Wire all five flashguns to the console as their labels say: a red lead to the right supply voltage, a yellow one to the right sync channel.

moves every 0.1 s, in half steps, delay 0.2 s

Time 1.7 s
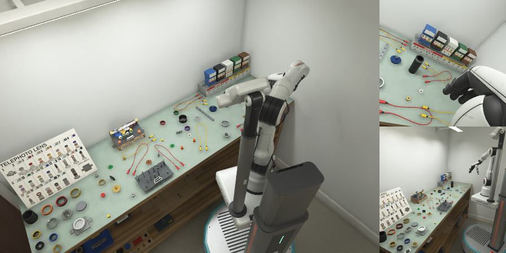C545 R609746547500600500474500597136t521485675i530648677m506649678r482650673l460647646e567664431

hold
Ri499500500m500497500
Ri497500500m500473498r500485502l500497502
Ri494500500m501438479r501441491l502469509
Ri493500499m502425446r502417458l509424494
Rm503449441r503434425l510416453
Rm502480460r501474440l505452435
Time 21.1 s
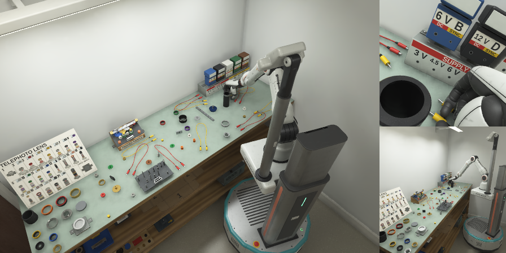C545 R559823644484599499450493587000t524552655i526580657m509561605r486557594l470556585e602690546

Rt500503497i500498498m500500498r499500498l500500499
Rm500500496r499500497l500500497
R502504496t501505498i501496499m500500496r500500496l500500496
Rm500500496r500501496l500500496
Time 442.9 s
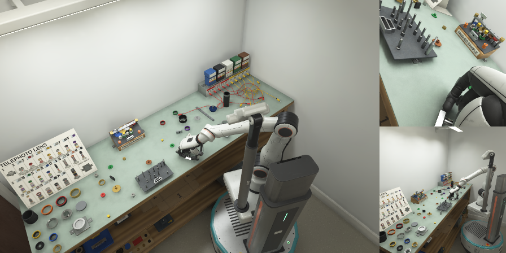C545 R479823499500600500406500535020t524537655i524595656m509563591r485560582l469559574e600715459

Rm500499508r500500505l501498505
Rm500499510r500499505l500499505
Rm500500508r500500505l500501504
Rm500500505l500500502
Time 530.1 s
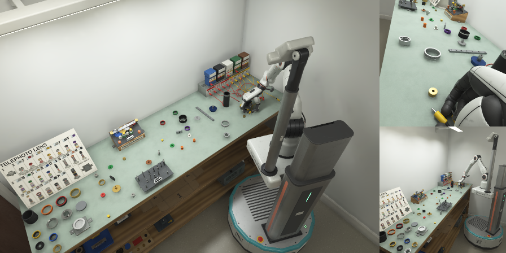C545 R594824596501595470400500496004t525548654i525586657m509561605r486557594l470555584e624688552

R501500497i500495500
Rt500501499i500497498m500501499r500500499l500500499
Rt500505497i501494496m500500496r500500496l501501497
Rt501509496i502491495m500500495r500500496l501501496
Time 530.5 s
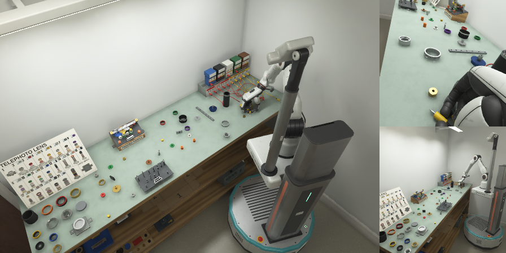C545 R594824596501595470400500496000t525550654i526581656m509561605r486557594l470555584e624688552

R500500500i501493497m500500495r500500496l501501496
R500500500i501494498m500500495r500500496l501501496
Rt501504499i500497499m500500496r500500496
R501502497t501505499i501496499m500500496r500501496l500501497
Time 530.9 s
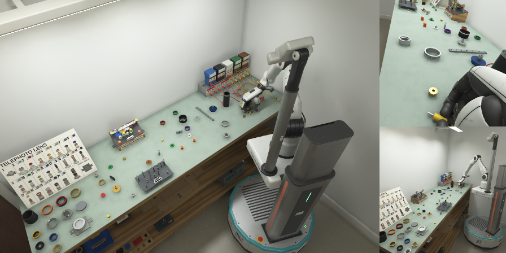C545 R594824596501595470400500496000t525553653i527579655m509562597r486557588l470557578e624688552

Rt501506498i501494498m500500496r500501496l500501497
Rt501507497i501493497m500500496r500501496l500501497
Rt501508497i501492497m500501496r500501496l500501497
Rt501509496i501492496
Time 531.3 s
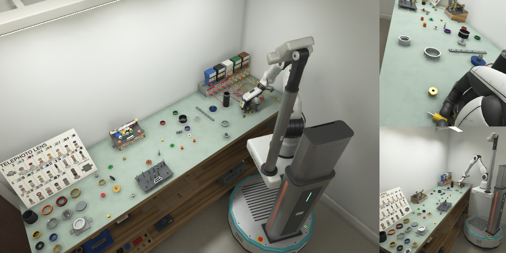C545 R594824596501595470400500496000t525553653i527578655m509562592r486558583l470558574e624688552

Rt501510496i501491496m500502498r499502498l500501498
Rm500501498
hold
R502490499
R503470501
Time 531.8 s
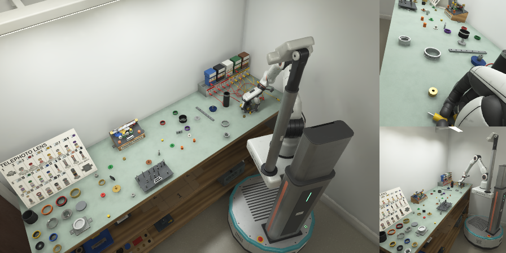C545 R594824596501595470400500496000t524553653i526578655m509564589r486560580l469559572e624688552

R508452512497508492500t502508497i501493497r500501499
R517446530496520479500t502504498i501496498
R524450544491534468500t502506498i501495498
R528456553489546462500t502507497i501494497
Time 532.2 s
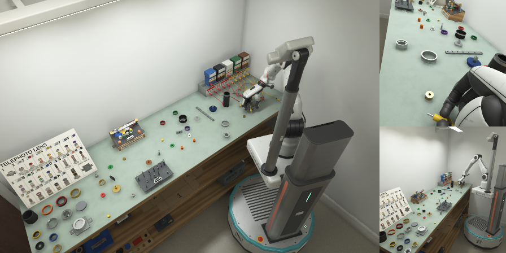C545 R597814600508594467401510507000t524553654i526578656m509564589r486561580l469559572e624684548

R526464555491550461500t502508496i501493496
R525468553494554461500t502509496i502491495
R519470554496556464500t502510496
R512472554500558467500i502490496
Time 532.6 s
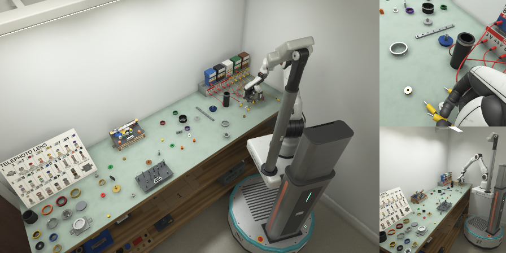C545 R602807610517588455415536538000t524553653i526578656m509564589r486561579l469559572e623682545

R506474553502560467500
R500474550505560471500
R491476549510560475500
R487478549513560477500
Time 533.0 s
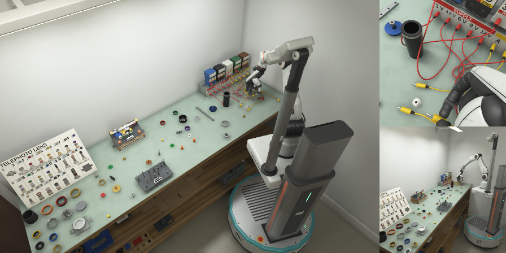C545 R604801622514583446451553569000t525553654i527578657m509564589r486561579l469559572e620682545

R482478545516560480500
R481478544516558485500
R478480543519558490500
R477482541522558490500
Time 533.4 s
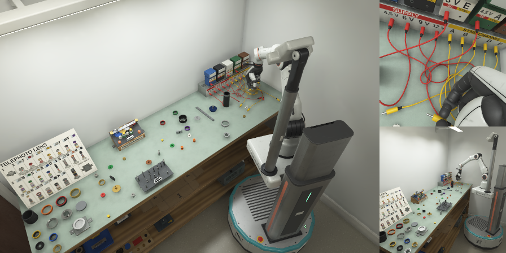C545 R599796634500588452501548588000t525553654i527578657m509564589r486561579l469559572e617681543

R476484540524558494500
R474484541525556498500
R474486544527556501500
R472488545529556505500
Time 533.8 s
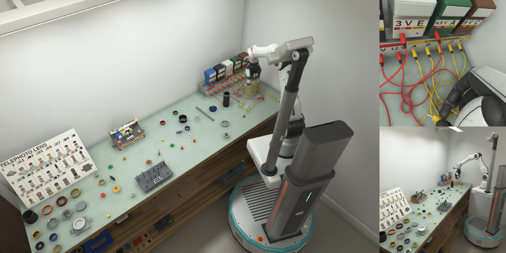C545 R593793645485595471541532585000t525553654i527578657m509564589r486561579l469559572e613679540

R471490548529552507500
R469494551529550512500
R466502554528546513500
R465510552525540512500
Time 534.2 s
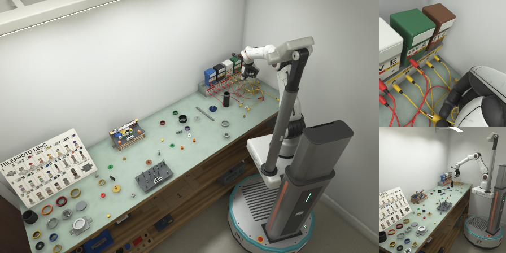C545 R586791658473596501571520568000t525553654i527578657m509564589r486561579l469559572e609680540

R471520543518526510500t503511495
R481528529509512506500
R489524517
hold
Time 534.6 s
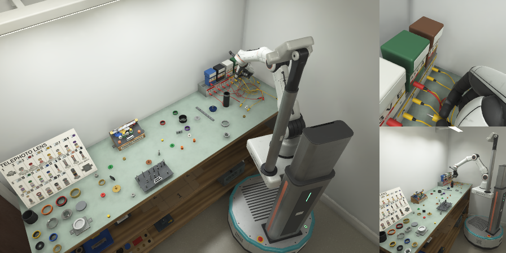C545 R580796668468594515580518557000t525553654i527578657m509564589r486561579l469559572e605685546

hold
R501498497t502507496i501494496
Rt502505498i500497498
hold
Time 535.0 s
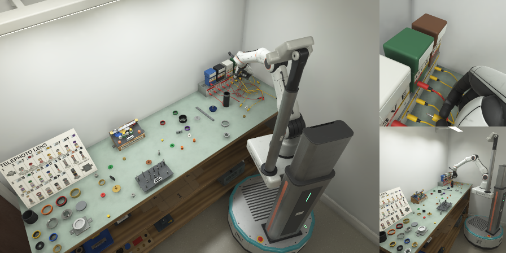C545 R580797668468594515580518558000t525553654i527578657m509564589r486561579l469559572e605686547

Ri500496498
R499496503499500498500
R486494519495502496500
R473492532493504493500
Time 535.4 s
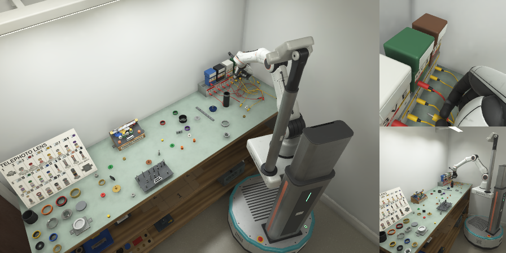C545 R579797669469594515580517558000t526553654i526578657m509564589r486561579l469559572e604687547

R471494533494504494500
R480496525t501506497i501494497
R488496518t500508497i502492496
R490498511t500509496i502491495
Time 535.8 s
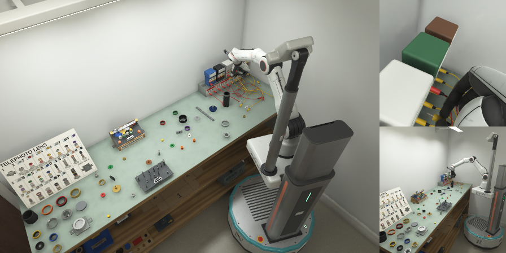C545 R574796675472595512582517555000t526553654i526578657m509564589r486561579l469559572e600694554

R494498509t500505498i501494498
R497498507t500505498i501495498
R498498504
R498498504
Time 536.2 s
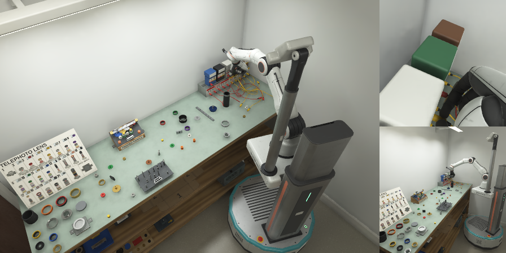C545 R572796678472595512582517555000t525553655i527578657m509564589r486561579l469559572e599696555

R496496505i500495497
Rt501506497i501494496
R497498502t501507497i501492496
Rt502508496i502491495
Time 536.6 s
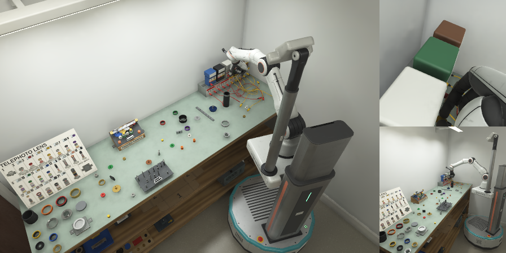C545 R572796678472595512582517555000t524553654i526579657m509564589r486561579l469559572e599697556

Rt502509496i501490495
Rt503510495i502489494
Rt503514493i503486492m500500501l500500501
R497498502t504521489i504479487
R495496503
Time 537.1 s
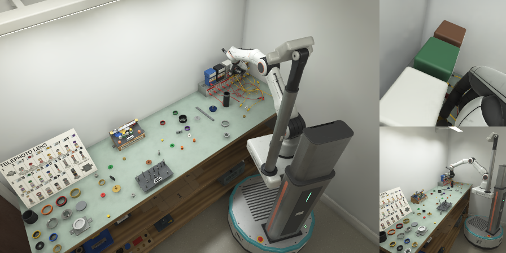C545 R572796679472595512582517555000t524553654i526579657m509564589r486561579l469559572e599697556

R494496506t504522488i504478486l501500500
R494496506
R493496507501498502500
R491496508
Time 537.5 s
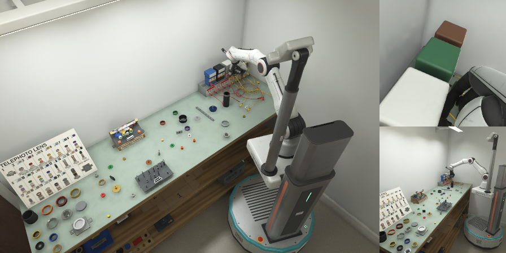C545 R571796679472595512582517554000t523554654i526579657m509564590r486561579l469559572e598698557

R489496509
R489496509
R489496509
R489496512
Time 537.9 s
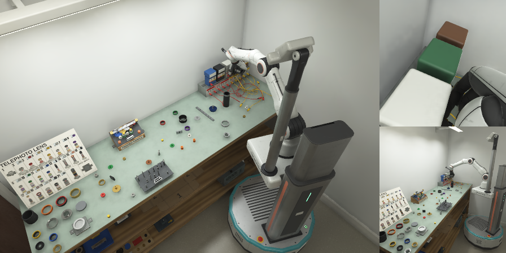C545 R571796680472595512582517555000t522554654i526579657m509564590r486561579l469559572e598699557

hold
hold
hold
R497496499
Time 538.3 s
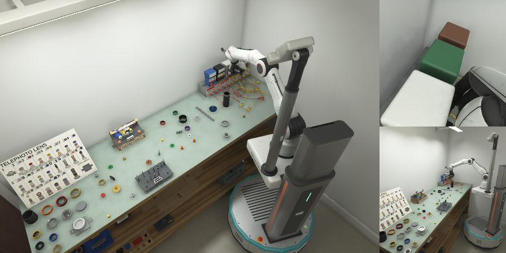C545 R570796681472595512582517555000t522554654i526579657m509564590r486561579l469559572e598700558

R501496494
R501496494
Rt503516491i503483490
Rt501506497i501494497
